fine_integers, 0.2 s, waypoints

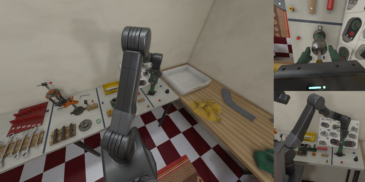R 472 -417 164, 0 0 -100, 97 23 0, 56. Camera -78 -32 719, 64 -25 -72, -36 -93 0
47241,-41650,16404,19528,24606,-19,5581

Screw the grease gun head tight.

47256,-41622,16402,13049,28588,-12,5581
